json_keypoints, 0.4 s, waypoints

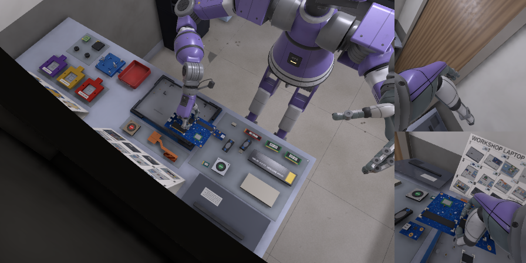R 433 -224 72, 0 26 -97, 100 1 0, 20, tips 16 23 107, 18 70 108, 6 45 62, -10 43 56. L 486 247 577, 79 -56 -24, -56 -82 5, 96, tips 15 12 123, 21 -106 124, 4 -106 125, -13 -107 122. Base. Camera 848 133 1089, -35 -28 -90, -58 81 -3
{"right": {"points": [433.2, -255.0, 187.8, 413.5, -223.9, 71.9, 453.1, -223.7, 72.0], "thumb": [16.2, 23.0, 106.7], "index": [17.5, 69.9, 108.1], "middle": [6.1, 45.4, 62.4], "ring": [-10.1, 43.1, 56.2]}, "left": {"points": [391.1, 313.5, 605.7, 453.6, 198.8, 579.2, 519.1, 294.3, 573.9], "thumb": [15.1, 12.0, 123.1], "index": [21.1, -105.7, 124.2], "middle": [4.0, -106.2, 125.3], "ring": [-12.6, -106.9, 121.5]}, "base": [0.0, 0.0, 0.000]}

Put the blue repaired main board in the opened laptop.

{"right": {"points": [416.6, -398.1, 174.1, 404.4, -367.0, 58.2, 429.0, -366.9, 58.2], "thumb": [16.4, 31.0, 103.7], "index": [18.8, 61.0, 104.1], "ring": [-10.1, 43.1, 56.1]}, "left": {"points": [391.0, 313.5, 605.6, 453.7, 198.9, 579.0, 519.0, 294.6, 573.7]}, "base": [-0.3, 0.0, 0.000]}
